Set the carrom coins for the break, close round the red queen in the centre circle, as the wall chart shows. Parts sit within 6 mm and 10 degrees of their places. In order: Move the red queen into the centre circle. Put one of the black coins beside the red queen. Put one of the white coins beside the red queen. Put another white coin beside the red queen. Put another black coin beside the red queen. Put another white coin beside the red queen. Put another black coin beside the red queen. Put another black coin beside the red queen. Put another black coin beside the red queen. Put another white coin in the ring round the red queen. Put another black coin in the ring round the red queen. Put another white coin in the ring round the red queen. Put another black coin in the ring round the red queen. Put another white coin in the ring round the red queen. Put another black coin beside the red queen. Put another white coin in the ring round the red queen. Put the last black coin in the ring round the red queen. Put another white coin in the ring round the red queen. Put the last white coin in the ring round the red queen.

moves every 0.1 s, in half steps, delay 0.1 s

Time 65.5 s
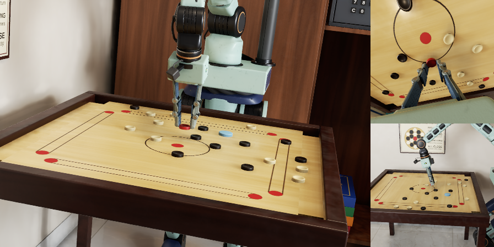C514 R505590620506596526403500522029e508477676

R484516433
R489512456
R494508475
R496504489
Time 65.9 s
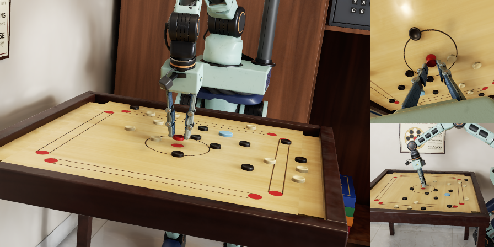C514 R502593610506596526403500522029e508486670

R499502496
hold
hold
R502510502
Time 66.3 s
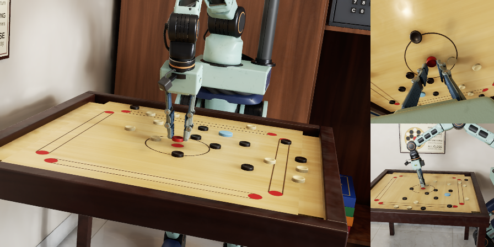C514 R502593609506597526403500522029e508487669

R502518502
R501518504
R501510506
R499506504
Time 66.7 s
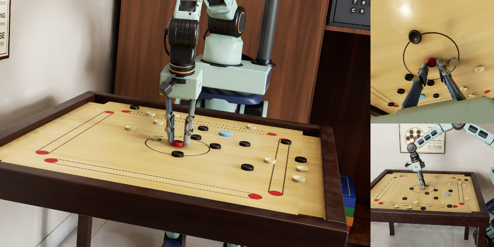C514 R503597610506596526403500522029e508488669

R500502502500500500517
hold
hold
hold
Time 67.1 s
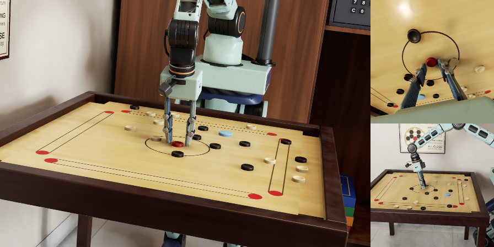C514 R503597610506597526403500522046e508487669

R500498500
R500484500
R499470492498500500500
R500466464488500502500
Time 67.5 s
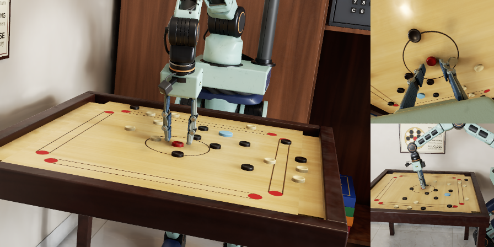C514 R503594610506597525403500522046e508486670

R498472433477500505500
R499484415473500506500
R499496413473500506500
R500504433477500505500
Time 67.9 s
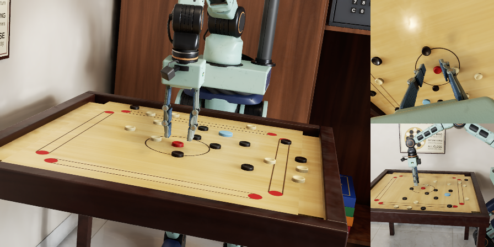C514 R502590595503600509403500522046e510485670

R500504460485500504500
R501504482
hold
R498500500498500500500
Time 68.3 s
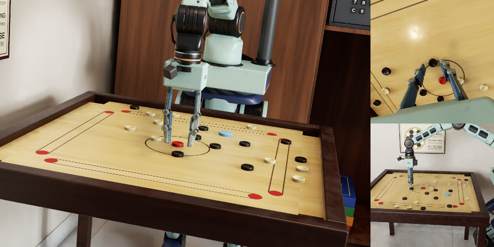C514 R502591588500600501403500522046e511487668

hold
hold
R502516500
R502530500
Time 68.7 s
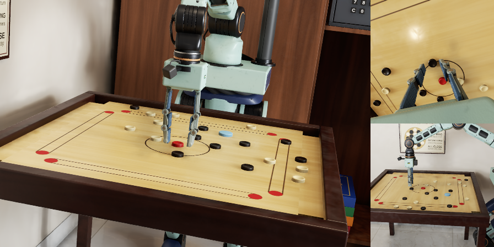C514 R502592587500600500403500522046e511487668

R502532500
R500524500
R500516500500500502500
R500510500
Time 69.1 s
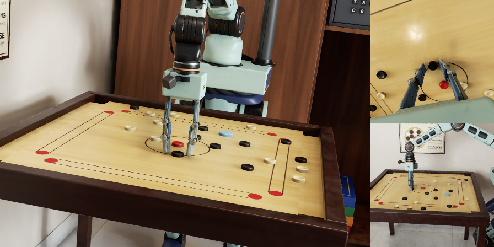C514 R502597587500600500403500522046e511490667

R500504500
hold
R500500502500500500480
hold
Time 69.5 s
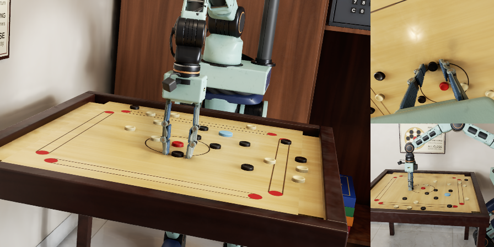C514 R502598588500600500402500522043e511490667

hold
hold
R500500498500500500493
hold
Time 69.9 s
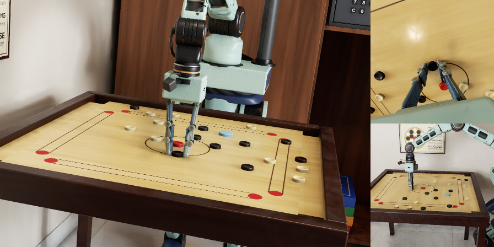C514 R502598588500600500402500522030e511490667

R500498500
R500484502
R497472504
R490474523
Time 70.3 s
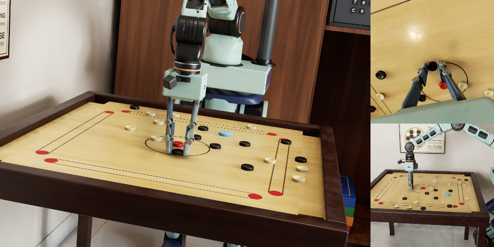C514 R502595588499600500402500522030e511488668

R483486542
R478494553500500498500
R478502553
R483506542
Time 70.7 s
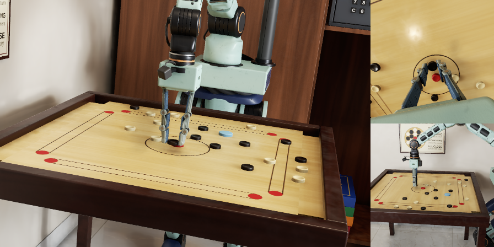C514 R498593598500600499402500522030e508479674

R490506525
hold
R498500502
hold
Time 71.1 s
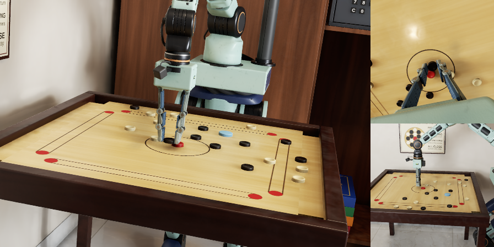C514 R496594602500600500402500522030e507478676

hold
R500510500
R500520502e493510495
R501520504e494508497
R501512506500502502500e498502500
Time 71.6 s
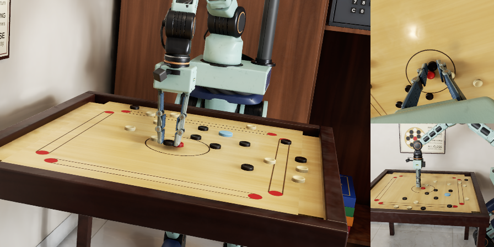C514 R496597602500600500402500522030e506479675

R501506506
R500502502500500500516
hold
hold
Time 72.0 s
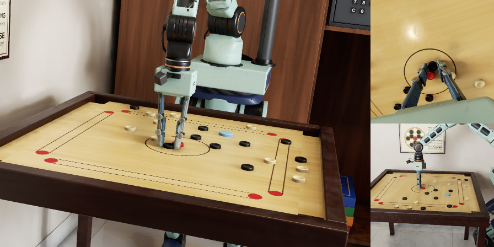C514 R497598603500600500403500523031e506479675

hold
R500498500
R500484500
R504470499
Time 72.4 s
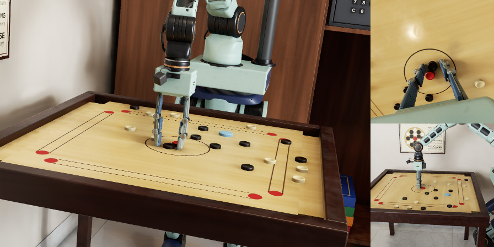C514 R497597603500600500403500523046e506478676

R521468495500494500500
R544476493502488500500
R569480488502484500500
R585480487500482500500
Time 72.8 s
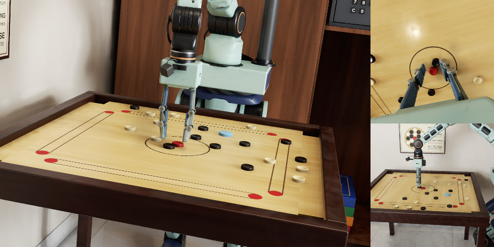C514 R503591602500600501401500517046e511475676

R593480486500480500500
R593484486500478500500
R589490486500478500500
R591494486500478500500
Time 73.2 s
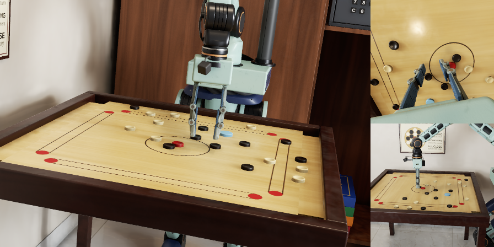C514 R523587598499600500400499501046e520474674

R591500486500478498500
R589504486500480498500
R589508486500480500500
R589512488500478500500
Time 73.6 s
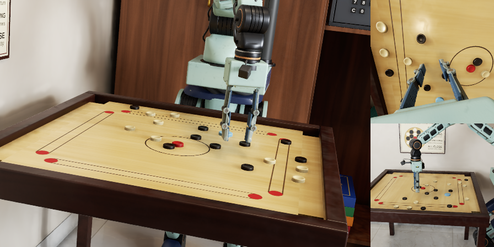C514 R543587595500600501401500485046e528477670

R577514488498482500500
R560512491498486498500
R541510494500490498500
R523506495
